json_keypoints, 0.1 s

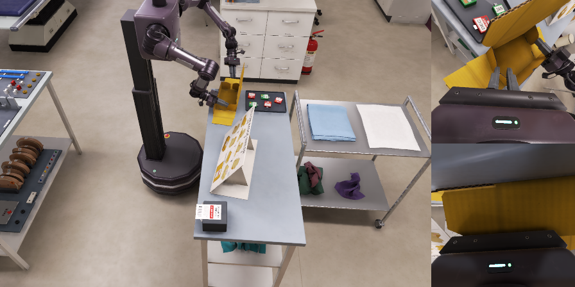R 429 -56 870, 93 -5 -36, 6 100 1, 2. L 443 183 918, 16 -65 -74, -61 -66 45, 15. Base. Camera 577 -1607 2181, -9 68 -73, 99 15 1
{"right": {"points": [317.4, -50.2, 912.1, 428.8, -67.2, 869.5, 430.0, -45.3, 869.6]}, "left": {"points": [423.3, 261.1, 1007.1, 432.2, 171.4, 926.0, 453.2, 194.3, 910.4]}, "base": [0.0, 0.0, 0.000]}

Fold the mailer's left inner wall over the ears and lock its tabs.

{"right": {"points": [317.5, -50.0, 911.6, 428.8, -66.2, 868.5, 430.0, -45.4, 868.6]}, "left": {"points": [434.6, 301.5, 1005.2, 438.7, 209.2, 926.7, 455.7, 232.7, 907.6]}}
